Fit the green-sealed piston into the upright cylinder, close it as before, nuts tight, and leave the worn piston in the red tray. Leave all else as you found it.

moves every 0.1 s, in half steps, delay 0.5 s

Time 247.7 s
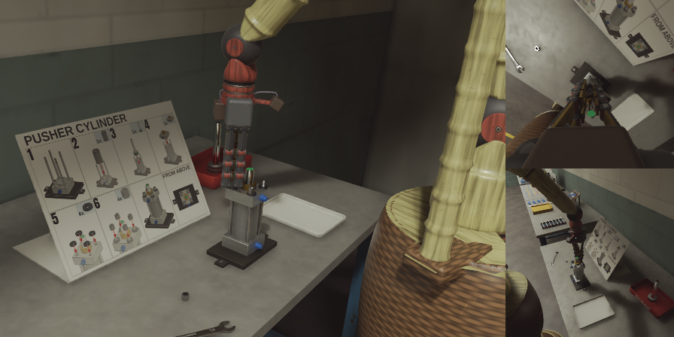C522 R502616524500600500491500600013e569470499

R500496500501530504500
R500496500501528504500
R498496500500514502510
hold
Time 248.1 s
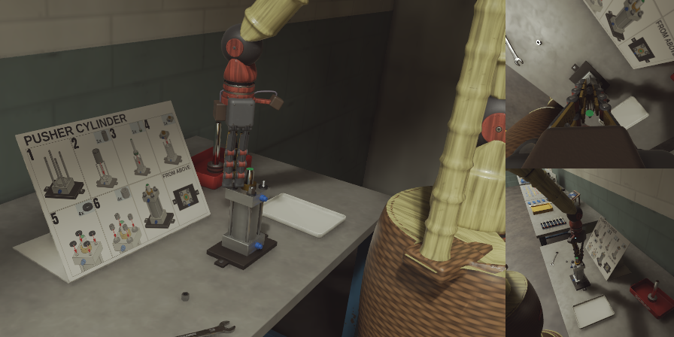C522 R502616524501600500477501597012e568470499

hold
hold
R504498499500500502500
hold
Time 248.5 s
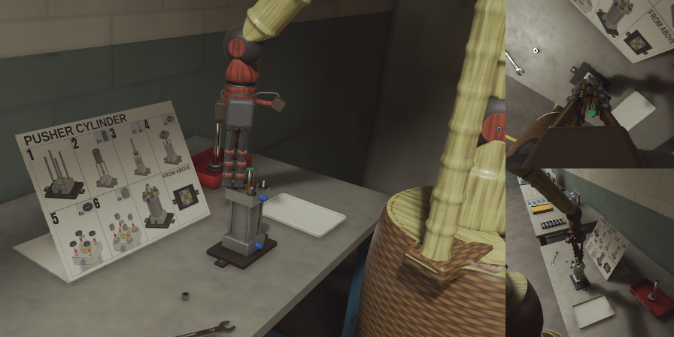C522 R502616524500600500491500600012e569470499

hold
hold
hold
R502474500
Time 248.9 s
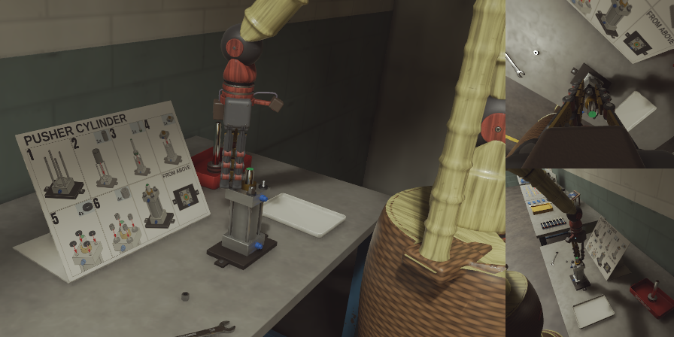C522 R501616524500600500492500600022e569470499

R502450498500498500506
R500432488500494500500
R495438471500482500500
R482458444500454500500
R470482419500426498500
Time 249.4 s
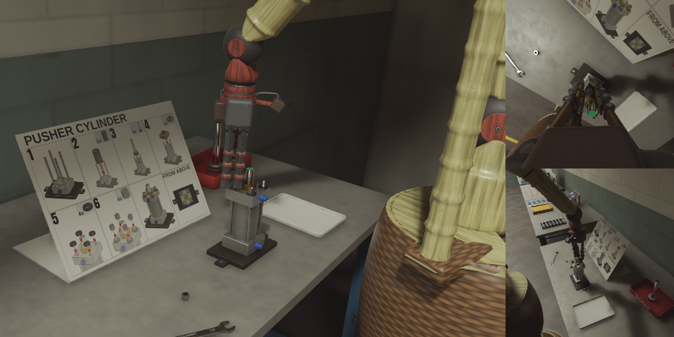C522 R501616524499600500492500600022e570469499

R462494399502406498500
R458496388500398500500
R461498385500394500500
R464506387500394500500
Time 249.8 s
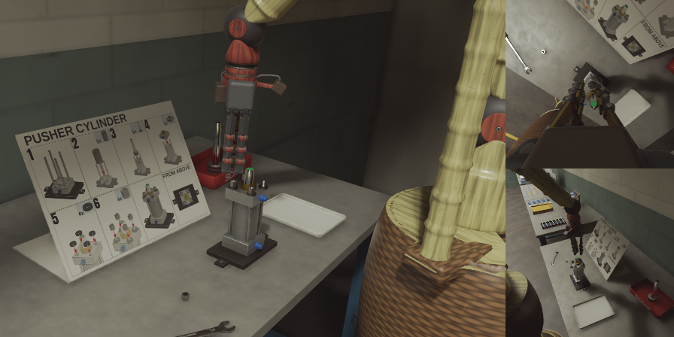C522 R500604520499600500483499599022e576465494

R466528398498406502500
R470554413498426502500
R479588441498456502500
R488612465
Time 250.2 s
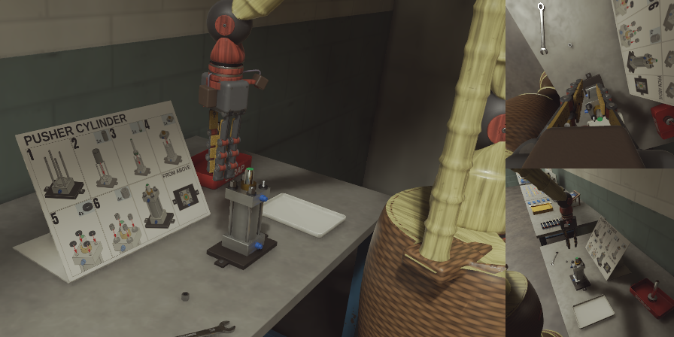C522 R492603500500600501427499568028e571466487

R498628487
R500628498
R504612503
R504592503
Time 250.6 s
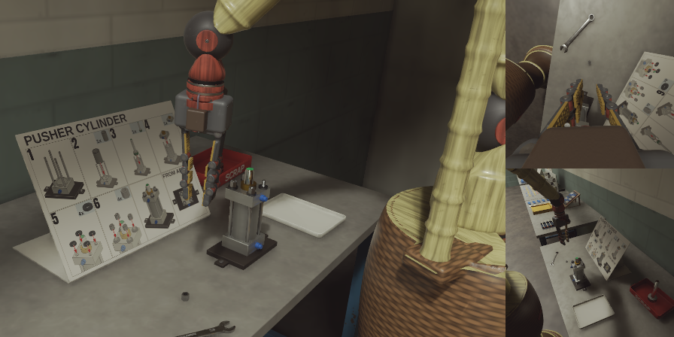C522 R485611480500600501401500514028e561471481

R504560501
R504536501
R502512500
hold
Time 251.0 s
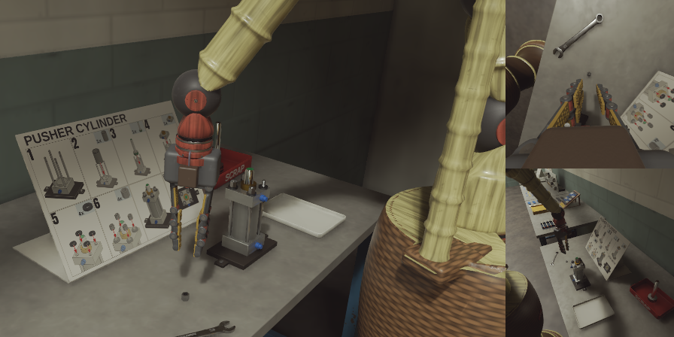C522 R484636477500600500401500510028e546485480

R504498501500500500500
hold
R502496500
hold
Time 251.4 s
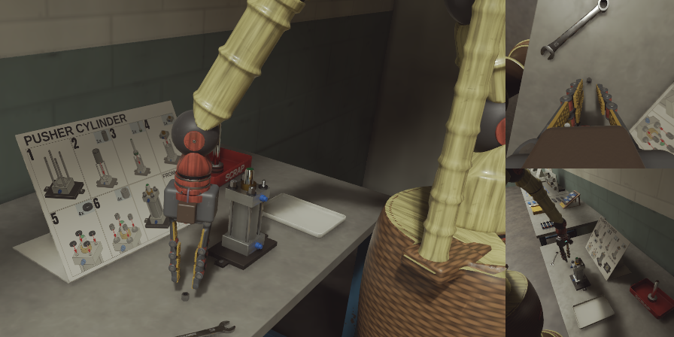C522 R484648478499600500401499511028e542490479

hold
hold
R503510496500528500494
R503524494500552500500
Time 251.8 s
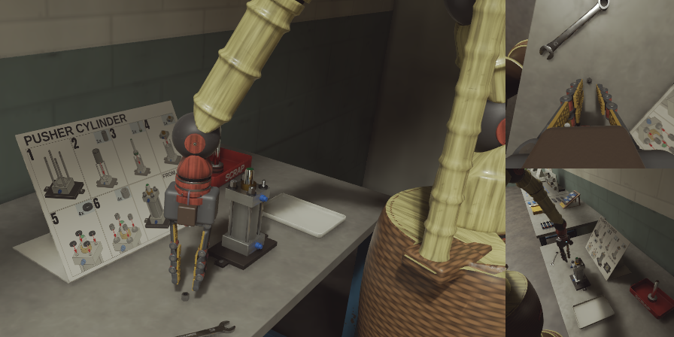C522 R484648478499600500401499511028e541490480

R505532495500544500500
R505528497
R504518499500502500482
hold
hold
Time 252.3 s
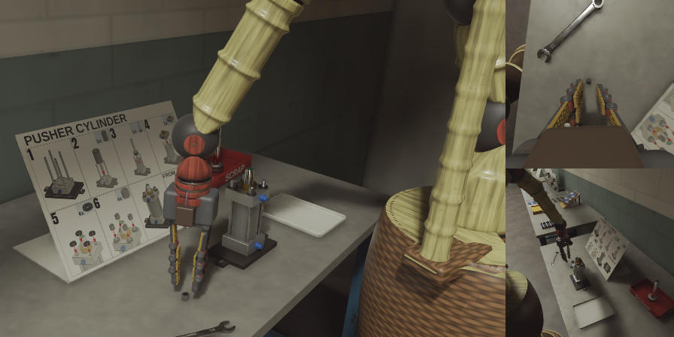C522 R484651477500600500404500528028e540492479

hold
hold
hold
hold
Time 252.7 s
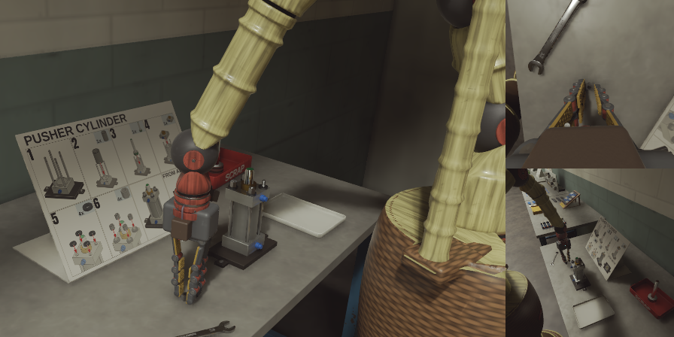C522 R484655477500600500407500536013e538495479

hold
hold
R504478501
R504456499500498500500
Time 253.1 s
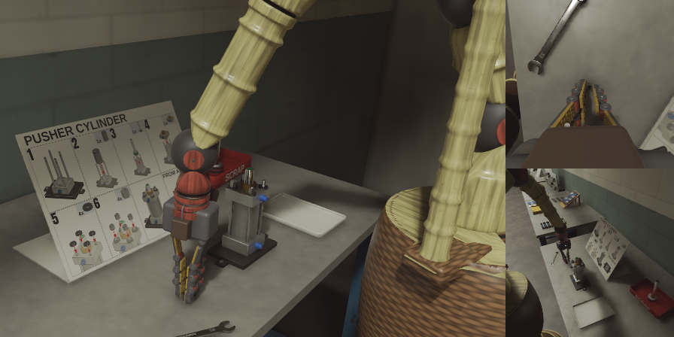C522 R484655477500600500406500535012e538495479

R502424498500496500500
R504404499500494500500
R502382500500494500500
R504372501500492498500
R506368503500492498500
R509370508500492498500
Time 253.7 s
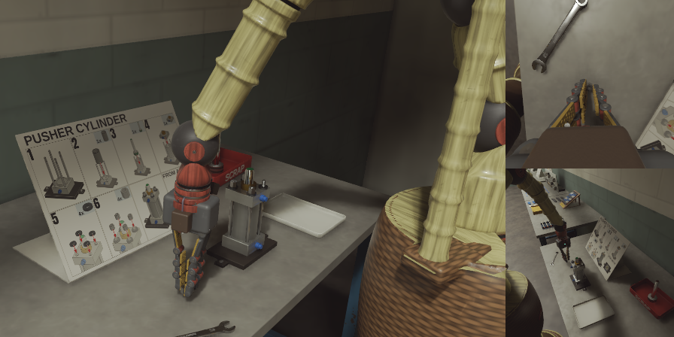C522 R484648477500600500406499534012e542490479

R521386526500494498500
R535406549500494498500
R553438577500494498500
R566464594500492498500
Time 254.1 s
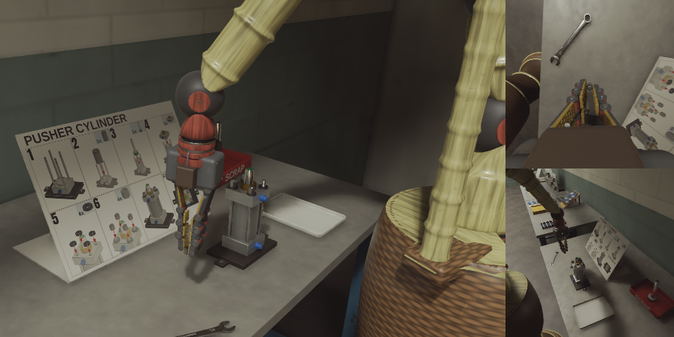C522 R485624477499600500404499529012e556476480

R574486605500492498500
R577494608502492498500
R577498610502494498500
R577498608502494498500
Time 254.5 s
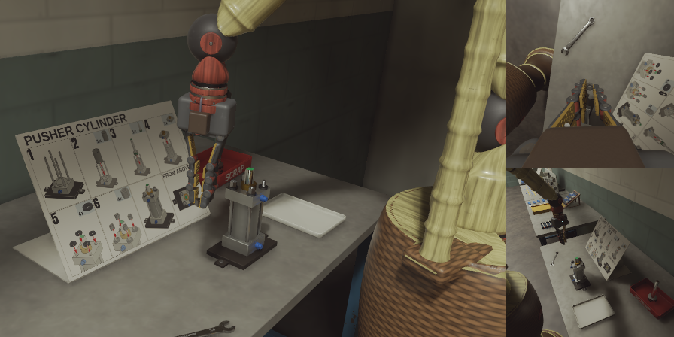C522 R490605486499600500403499525012e571466484

R574498603502494498500
R568502594502494498500
R551514573502494498500
R534528547
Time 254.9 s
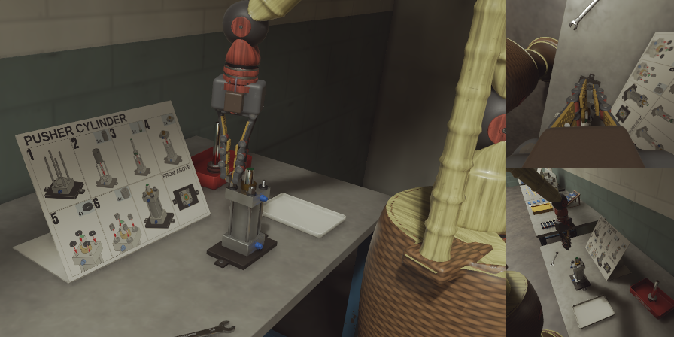C522 R505603507499600499402499520012e581463490

R518536522
R507534507
R504522501
hold
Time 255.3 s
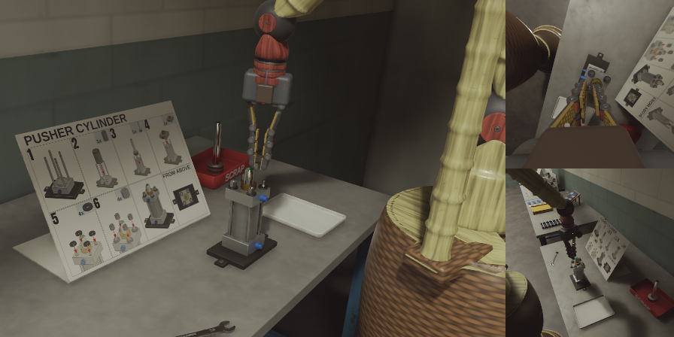C522 R517604526499600499401499515012e586462495

hold
hold
hold
hold
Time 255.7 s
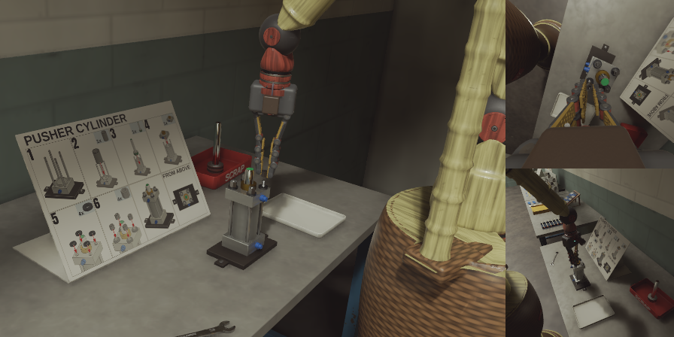C522 R519611529500600499401500515012e583464498

hold
R502498498
R502502498502500500500
R502504498
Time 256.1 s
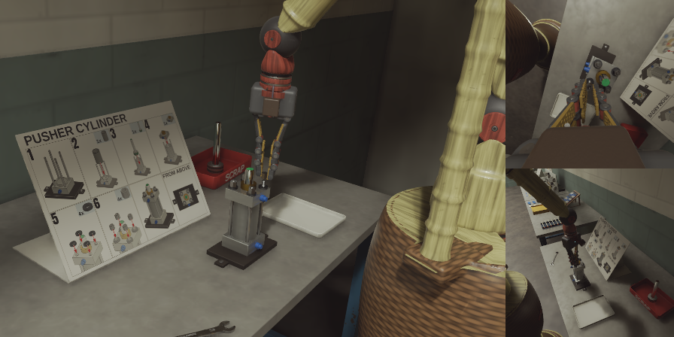C522 R519611529500600500401500515012e583464498

R504506499
R504506501
R504508501
R502508500
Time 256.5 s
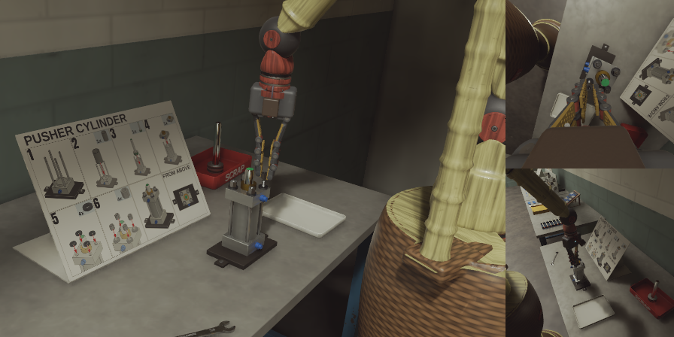C522 R519612529500600500401500515012e582464498

R502506500
hold
hold
R504496501500540500500
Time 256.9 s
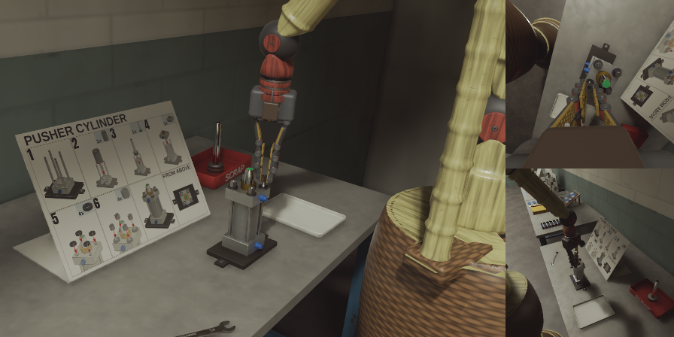C522 R519613529500600500401500515012e581465498

R506496499500582500500
R508496500500606502500
R507496497500608502510
R507496497500608502506
